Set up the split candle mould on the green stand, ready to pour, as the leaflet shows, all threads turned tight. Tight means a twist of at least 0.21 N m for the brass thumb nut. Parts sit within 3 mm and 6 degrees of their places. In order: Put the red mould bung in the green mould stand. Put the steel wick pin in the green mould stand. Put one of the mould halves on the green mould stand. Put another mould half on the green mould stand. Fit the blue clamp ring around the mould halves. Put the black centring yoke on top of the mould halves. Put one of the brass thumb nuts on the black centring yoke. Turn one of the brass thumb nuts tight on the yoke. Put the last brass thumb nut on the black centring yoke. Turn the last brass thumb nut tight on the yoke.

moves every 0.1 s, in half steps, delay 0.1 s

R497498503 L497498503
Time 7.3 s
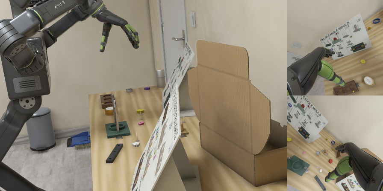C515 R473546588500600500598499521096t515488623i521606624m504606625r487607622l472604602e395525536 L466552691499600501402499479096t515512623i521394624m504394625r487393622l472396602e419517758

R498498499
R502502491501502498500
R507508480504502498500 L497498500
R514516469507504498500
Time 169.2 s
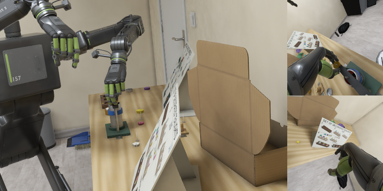C515 R438547527493600495577502437039t515510625i515583625m506544574r490541566l478539559e352527540 L462599601501600500532499595019t515471624i524436626m506438626r490458557l478459551e484538698

L500498503502582501500e516544455
L500498506502596501500
L500498506502606501500
L500498503502610501500
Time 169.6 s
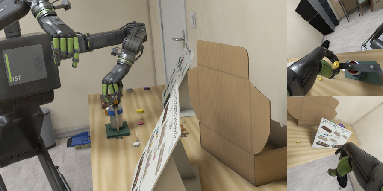C515 R438546527493600495577502437039t515510625i515583625m506544574r490541566l478539559e352527540 L462599602501600500584499554019t514470624i524436626m506437626r490457556l478459551e487546689

L500498503503608500500e501498397
L500498503503608500500t501486496
L502498504503608500500t501493498i499506498m500506498
L502498504503608500500t501500500i500499500m500499500e483496410
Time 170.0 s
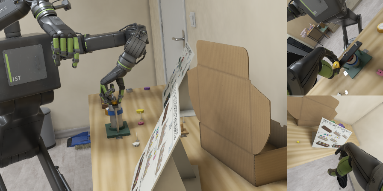C515 R438546527493600494577502437039t515510625i515583625m506544574r490541566l478539559e352527540 L462599602500600499597500475019t513471624i524436625m506437626r490457556l478459551e487547668

L500498503504550498500t501502500i500497500m500498500
L500498503503462500500t501504500i500495500m500496500
L500498506500408500500t501508500i500492500m500491500r500501502l500501501
L499496504502392501500t501506500m500491499r500501504l500501503e511498587
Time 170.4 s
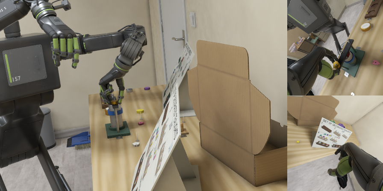C515 R438547527493600495577502437039t515510625i515583625m506544574r490541566l478539559e352527540 L462599602501600499594499465027t514474624i524432625m506433626r490457556l478459551e486547661

L496496502500392503500t501503500i500497500m500494499r500503505l501503504
L496496499500390503500m500499500r500501506l501501505
L496494499500392503500m500501500e496498590
L497496500500394503500r500499503l500500502
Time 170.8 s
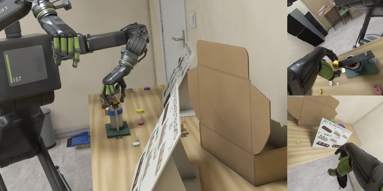C515 R438546527492600494577502437039t515510625i515583625m506544574r490541566l478539559e352527540 L463600602501600500590499544037t515479624i524427626m506426625r490460563l479461556e488547681

L496496499499400502500m500501500r500500502l500500502
L494498500499412502500r500500502
L494496500499418502500l500500502
L494496500499424502500e493490520
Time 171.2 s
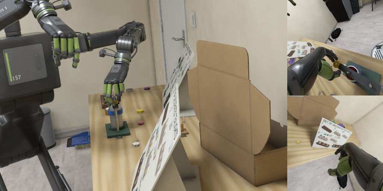C515 R438546527492600495577502437039t515510625i515583625m506544574r490541566l478539559e352527540 L462599602500600501539499592037t515479624i524427625m506427625r490459565l478461558e485546696

L494496500499426502500
L497498500500426500500
L497498500500420500500
L498498499500416500500
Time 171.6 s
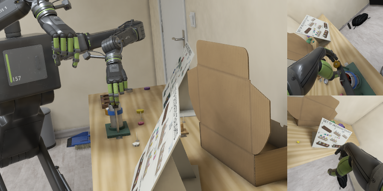C515 R438546527492600494577502437039t515510625i515583625m506544574r490541566l478539559e352527540 L462599602500600501483499599036t515479624i524427625m506427625r490459566l478461559e485544698

L498496499500410500500
L497498497500400500500
L496500499500394500500
L496498499502392501500e495480373
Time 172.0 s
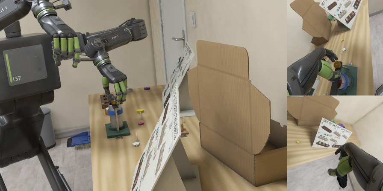C515 R438546527492600494577502437039t515510625i515583625m506544574r490541566l478539559e352527540 L462599602499600500422500563036t515479624i524427625m506427625r490459566l478461559e487542684

L497498500502392501500e482470378
L497500500503392500500e470444391
L496500502504390501500t500496500i500505500m500505500e456424402
L496496502504390501500e446420416
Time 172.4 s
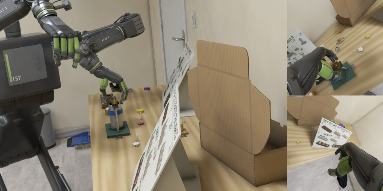C515 R438547527492600495577502437039t515510625i515583625m506544574r490541566l478539559e352527540 L462600602499600499401499486036t515479624i524428625m506428625r490459566l478461559e484534659

L496496502503408500500i500505500m500505500e452432439
L497496500501450498500t500497500i500506500m500505500
L499496502500486500500t500497500i500505500m500505500
Li500506500m500505500
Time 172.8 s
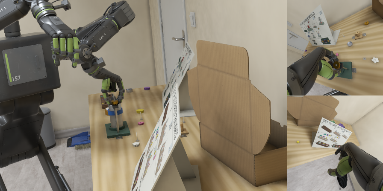C515 R438546527493600495577502437039t515510625i515583625m506544574r490541566l478539559e352527540 L462599602501600500421500438025t515474624i524435626m506434625r490459566l478461559e475521646

Lt500497501i500501500m500500499
Lt500495499i499503499m500502499
L497498500502502501500t501487497i499506498m500505498r500500497l501499498
L499500502500536500500t502480493i498510496m500510496
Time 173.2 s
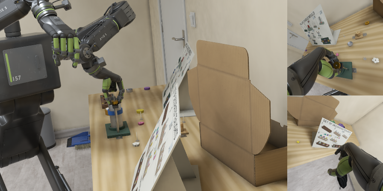C515 R438546527493600495577502437039t515510625i515583625m506544574r490541566l478539559e352527540 L462599602500600500421500438022t515473625i524437626m506436625r490459566l478461559e475521646

L499500502500580500500r500500497l501499497e509488538
L497498503500602500500t501481494i499511497m499510496r500500497
L497496503498608499500m499510497l500500498
L497498503498608499500r500500497l500500498e527506593
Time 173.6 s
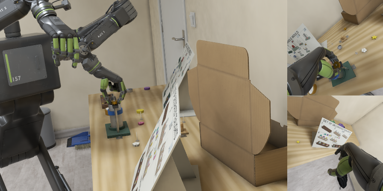C515 R438546527493600495577502437039t515510625i515583625m506544574r490541566l478539559e352527540 L462599602499600500400499493019t517471624i524437625m506437625r490459562l479460556e477520654

L497498503500608500500
L497498503500606500500t499481494r500499497l500499498e531552626
L497498503498604499500
L497498503498598499500r500499497l500499498
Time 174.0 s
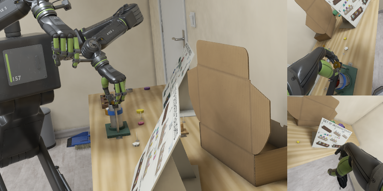C515 R438547527493600495577502437039t515510625i515583625m506544574r490541566l478539559e352527540 L462599602499600501427499568019t517471624i525438626m506437625r490459559l479459554e483525677

L499498504498586499500
L499498504500580500500e494522558
L499498504502574501500r499499499l500499499
L499498504499568502500
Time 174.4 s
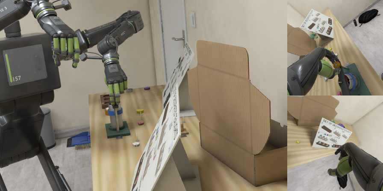C515 R438546527493600495577502437039t515510625i515583625m506544574r490541566l478539559e352527540 L462599602501600501484499599019t516471624i525437626m506437626r490458557l478459552e484533695

L500498503499566502500e503528508
L500498503500570500500e510542495
L500498503502572501500e512540484
L500498503502574501500e512538471
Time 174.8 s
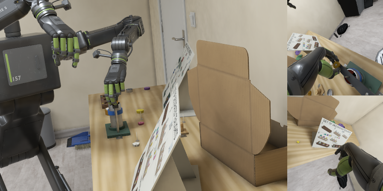C515 R438546527493600494577502437039t515510625i515583625m506544574r490541566l478539559e352527540 L462599602501600500536500593019t516470624i525437626m506436626r489458556l478458551e484539698

L500498503502588501500t499483495i497512496m500512495
L502498504502600501500
L500498503503606500500
L500500503503608500500
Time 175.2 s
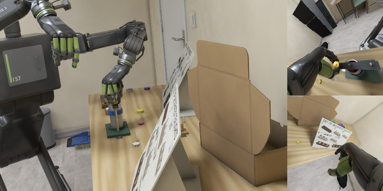C515 R438546527493600495577502437039t515510625i515583625m506544574r490541566l478539559e352527540 L462599602501600500587500549019t515470624i524437626m506436626r489458556l478458551e487545688

L500500503502610501500
L500498503501608498500t500486496i499509497m500510496e492500400
L500500503501610498500t500495499i500503499m500504499
L500500503503598500500t501501500i500499500m500499500
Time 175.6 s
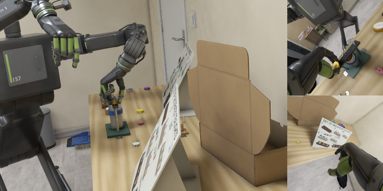C515 R438546527492600494577502437039t515510625i515583625m506544574r490541566l478539559e352527540 L462599602500600499595499468019t514471624i524438626m506436626r489458556l478458551e487546667

L500498503503524500500t501502500i500496500m500497500e494496473
L499498502501440498500t500504500i500494500m500495500
L500498503500400500500t500508500i500489500m500491500r500502503l500501501
L499498504500392503500t500505500i499493500m500492499r500502506l501503503e511504587
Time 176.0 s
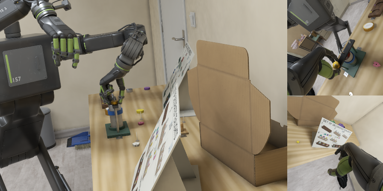C515 R438547527493600495577502437039t515510625i515583625m506544574r490541566l478539559e352528540 L462600602501600500595499470028t515475624i524433626m506432626r489458556l478458551e486546663

L496496502500392503500m500496499r501502506l501503505
L496496499500392500500m500501500r500500503l501501505
L496496499500392500500m500502500r500500502l500500504e493496590
L496496499499394502500r500500502
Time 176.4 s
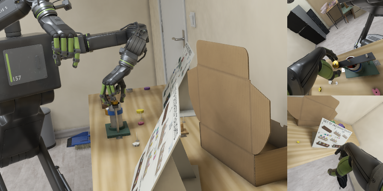C515 R438546527492600494577502437039t515510625i515583625m506544574r490541566l478539559e352527540 L462600602501600501587499549037t515479624i523427626m506427625r490460562l479460557e488547682

L496496499497404503500r500500502l500500502
L496496502499416502500r500500502
L497496500497422500500r500500502e491490532
L496496499500424500500
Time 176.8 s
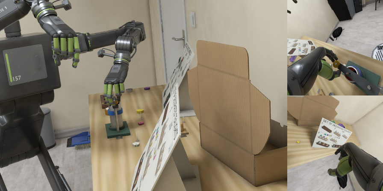C515 R438546527492600494577502437039t515510625i515583625m506544574r490541566l478539559e352527540 L462600602500600501535499594037t515479624i523427626m506428625r490460565l478460559e485546697

L494496500500426500500
L496498499500424500500
L497498500500420500500
L498498499500414500500
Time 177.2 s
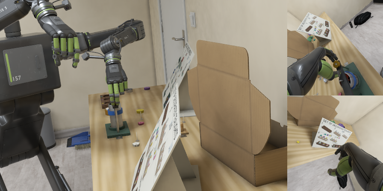C515 R438546527492600494577502437039t515510625i515583625m506544574r490541566l478539559e352527540 L462600602500600501478499598037t515479624i523427626m506428625r490460566l478460559e485544698

L497498497500408500500
L497498497500398500500
L497498500500392500500e501476378
L497498500500392500500
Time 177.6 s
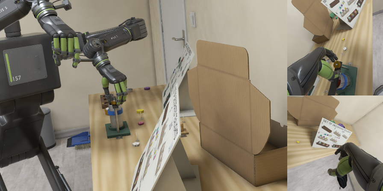C515 R438546527492600494577502437039t515510625i515583625m506544574r490541566l478539559e352527540 L462600602499600500419499558037t515479624i523427626m506428625r490460566l478460559e487541682

L497498500503390500500e478464380
L494500500504390501500t500499500i500502500m500501500e463432390
L497496500503392500500t500495500i500506500m500505500e450418405
L499496502503392500500e451434425
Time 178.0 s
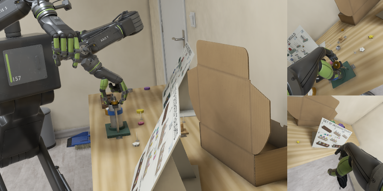C515 R438546527492600495577502437039t515510625i515583625m506544574r490541566l478539559e352527540 L462600602499600499402499480035t515478624i523428626m506428625r490460566l478460559e483532657

L499496502503418500500t500496500i500506500m500505500
L497496500502464501500t500496500i500506500m500505500
Li500506500m500505500
L499498504500500500500t500496500i500501500m500505500
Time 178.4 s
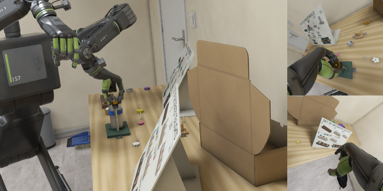C515 R438547527493600495577502437039t515510625i515583625m506544574r490541566l478539559e352527540 L462599602500600500422500438023t515473624i523435626m506435625r490460566l478460559e476524647

Lt500501500m500505500
L497498500m500505500
L497498500500528500500t500494499i500505499m500501499e501492508
L499500502500574500500t501486497i499508498m500505497r500500498l501500498
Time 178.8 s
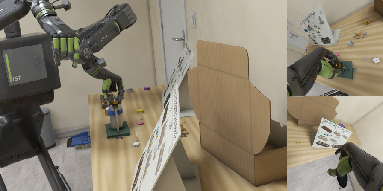C515 R438546527493600495577502437039t515510625i515583625m506544574r490541566l478539559e352527540 L462599602500600500420500440022t515474625i523436626m506439626r490460566l478460559e476524647

L499498502498602499500t501483495i499510497m500506496r500500497e516490554
L497498500498606499500t502482495i499511497m500507497l501500497
L497498500500606500500t502481494i498512496m500508496r500500497
L497496500500608500500t502481494r500500497l500500498e522516605
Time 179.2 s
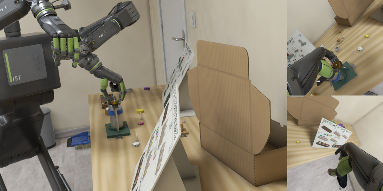C515 R438546527493600495577502437039t515510625i515583625m506544574r490541566l478539559e352527540 L462600602499600500401499510019t515471624i524437626m506439625r490460563l479460557e480522658

L497496500498606499500l500500498
L496496502498604499500r500500497l500500498e513536621
L496496502498598499500
L496496502498590499500i498513496m499509497r500499497l500499498
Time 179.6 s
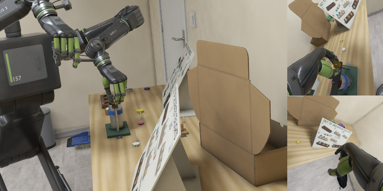C515 R438546527492600495577502437039t515510625i515583625m506544574r490541566l478539559e352527540 L462600602500600501438499578019t515471624i524436626m507439625r490460560l479460554e484528682

L496498502500582500500e494518558
L496498505502574501500
L497496503500570500500r500499499l500499498e499522526
L497498503500568500500e505538512
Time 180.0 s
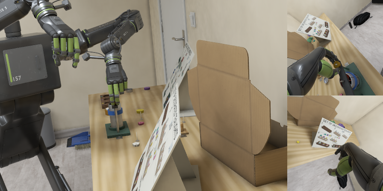C515 R438546527493600495577502437039t515510625i515583625m506544574r490541566l478539559e352527540 L462600602501600501494499600018t515470624i523435626m506438625r490459557l478459552e483532696

L497498503502568501500e510544498
L497498503502570501500i499515495m500509496r499499499
L497498503502570501500e511530475
L499498504502580501500e514538457
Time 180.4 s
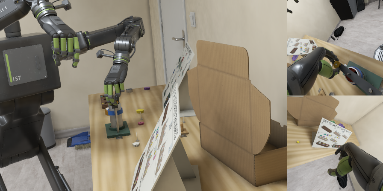C515 R438546527493600494577502437039t515510625i515583625m506544574r490541566l478539559e352527540 L462600601501600500545500589018t515470624i524436626m506438625r490458556l478458551e484540697

L498498506504596501500
L498498506503606500500
L498498506502610501500e507500405
L498498506504610501500
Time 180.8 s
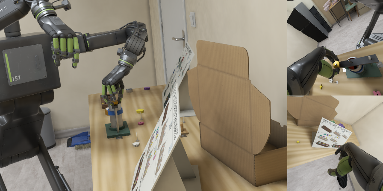C515 R438547527493600495577502437039t515510625i515583625m506544574r490541566l478539559e352527540 L462600601501600499593499536018t514470624i525436626m506438626r490458556l478458551e487546684

L498498506504610498500t504484495i497514495r500499500
L500498506503608500500t502492498i498507498m500505498e488502402
L500498506504606498500t500499500i500499500m500499500r500501500
L502498507504552498500t497502500i501499500m500496501r500501500
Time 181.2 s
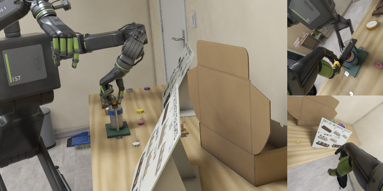C515 R438547527493600495577502437039t515510625i515583625m506544574r490541566l478539559e352527540 L462600601500600498590499456020t517471624i523433626m506439625r490457556l478458551e487545664

L502498504499472502500t497503499i502500499m500494500e504498517
Lt498507500i501496499m500489500r500501502l500501502
Lt500507500i500495499r500501504l500501503
Lt501504500i499496499m500495500l501503504
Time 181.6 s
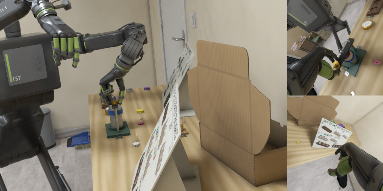C515 R438546527492600494577502437039t515510625i515583625m506544574r490541566l478539559e352527540 L462600602500600496591499458033t514477624i525428626m506430625r490459557l478459552e486545662

Lt501501500i499500499r500500506l501501505
Li499501500
Lr500500504l500500503
L497498503500488500500
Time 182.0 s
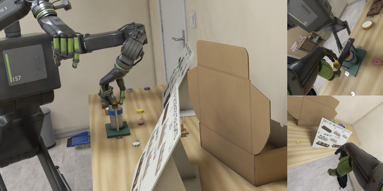C515 R438547527492600495577502437039t515510625i515583625m506544574r490541566l478539559e352527540 L462600601500600497591499458037t515479624i524427625m506427625r490459564l479461557e486545662

L497498503500450500500i500501500r500500502l500500502
L499496502500414500500
L500496503498400499500e507502589
L499496504497398500500
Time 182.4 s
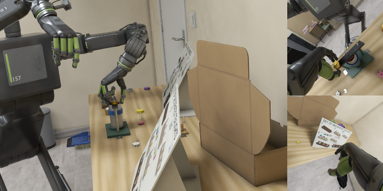C515 R438546527492600495577502437039t515510625i515583625m506544574r490541566l478539559e352527540 L462600601502600498600498501037t515479624i524428625m506427625r490459566l478461559e488546670

L497496503497398500500e496496590
L499496502497400500500
L497494500497408500500
L494496500496414502500
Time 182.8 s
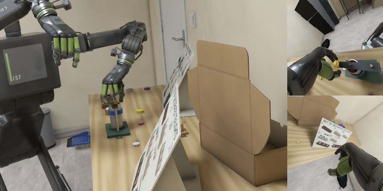C515 R438546527492600494577502437039t515510625i515583625m506544574r490541566l478539559e352527540 L463600602504600499571498570037t515479624i524428625m506427625r490459566l478461559e487545689

L494496500496418502500e490492539
L496496502497422500500
L496496502497426500500
L496498502499424502500
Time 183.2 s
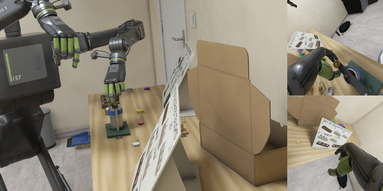C515 R438546527492600495577502437039t515510625i515583625m506544574r490541566l478539559e352527540 L462599602504600500518500598037t515479624i524428625m506427625r490459566l478461559e485544699

L497498500497422500500
L497496497497418500500
L496496499497412500500
L496498499499408502500e511478411
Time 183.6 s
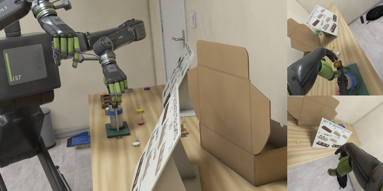C515 R438546527492600494577502437039t515510625i515583625m506544574r490541566l478539559e352527540 L462599602504600500459501591037t515479624i524428625m506427625r490459566l478461559e486543694

L497498497499404502500
L497498497499400502500
L496498499499398502500e488480380
L496500499499398502500e473456386
